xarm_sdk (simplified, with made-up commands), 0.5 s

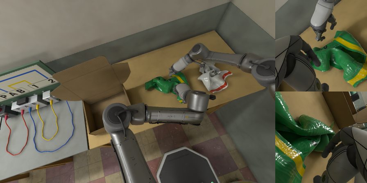R 786 -123 883, 36 12 -93, -28 96 1, 27, tips 15 19 122, 17 79 124, 6 47 80, -10 43 72. L 567 -60 973, 0 0 -100, -100 4 0, 25, tips 15 -21 123, 17 -78 124, 7 -47 81, -11 -44 71. Base. Camera 342 195 1693, 43 -2 -90, -30 -95 -12
right.set_servo_cartesian([786.2, -123.2, 883.0, 179.2, 22.0, -163.9])
right.set_gripper_position(225)
right.move_thumb(14.6, 19.3, 121.8)
right.move_index(16.7, 78.9, 123.7)
right.move_middle(6.3, 46.9, 80.4)
right.move_ring(-10.4, 43.4, 71.8)
left.set_servo_cartesian([567.4, -60.3, 972.9, -179.8, 0.3, -92.0])
left.set_gripper_position(208)
left.move_thumb(14.8, -21.0, 122.6)
left.move_index(16.8, -78.2, 123.7)
left.move_middle(6.8, -47.0, 80.7)
left.move_ring(-10.6, -43.5, 71.2)
base.move(0.0, 0.0, 0.0)

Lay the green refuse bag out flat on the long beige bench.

right.set_servo_cartesian([786.5, -123.3, 883.4, 179.2, 22.0, -163.9])
right.set_gripper_position(186)
right.move_thumb(15.1, 23.6, 122.1)
right.move_index(16.8, 77.8, 123.7)
right.move_middle(7.3, 46.9, 80.4)
right.move_ring(-10.4, 43.4, 70.8)
left.set_servo_cartesian([560.6, -104.5, 887.2, -179.3, -0.2, -92.5])
left.set_gripper_position(192)
left.move_thumb(14.9, -22.9, 122.6)
left.move_index(17.0, -78.4, 123.4)
left.move_middle(6.8, -47.0, 80.3)
left.move_ring(-10.6, -43.5, 72.2)
base.move(0.1, 0.1, 0.0)
